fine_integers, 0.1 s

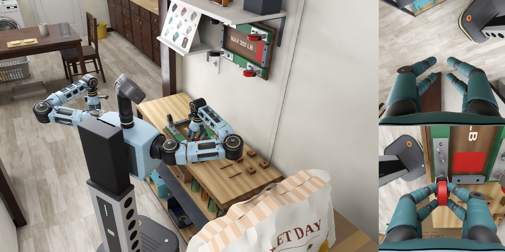R 352 -201 156, 0 0 -100, 89 -46 0, 12, tips 18 -13 129, 19 15 131, -19 15 130, -19 -13 130. L 230 448 165, 0 0 -100, -75 -66 0, 19, tips 18 17 131, 19 -18 131, -19 -18 131, -19 17 131. Base. Camera -752 -855 1129, 70 44 -57, 54 -84 1
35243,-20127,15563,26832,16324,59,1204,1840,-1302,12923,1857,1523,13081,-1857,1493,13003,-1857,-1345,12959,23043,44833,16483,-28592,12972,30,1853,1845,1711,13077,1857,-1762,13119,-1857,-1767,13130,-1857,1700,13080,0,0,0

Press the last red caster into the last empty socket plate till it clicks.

35348,-20073,15552,26830,16325,24,0,1840,2557,10067,1857,-3688,7209,-1857,-3543,7369,-1857,3547,7598,23154,44888,16425,-28610,12978,48,1829,1828,1651,13083,1857,-1770,13069,-1857,-1799,13139,-1857,1731,13090,-19,-13,0
